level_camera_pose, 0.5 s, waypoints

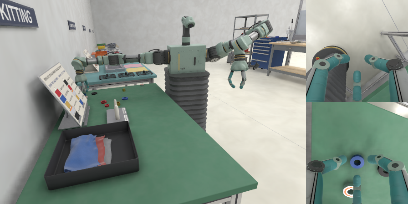R -595 451 1449, 0 100 0, 100 0 3, 52, tips 0 -34 146, 29 17 147, -30 17 146. L 501 341 1072, 1 99 -17, 6 -17 -98, 38, tips 0 27 146, 23 -13 146, -23 -13 146. Base. Camera 481, -2 37 93, 100 5 0
R351613612500600500600500503052t500500500i500500500m500500500 L625585518501599483506483402038t500500500i500500500m500500500 B500500500

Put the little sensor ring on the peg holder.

R351617612500600500600500503053 L625585518502599483506483402037t500501500
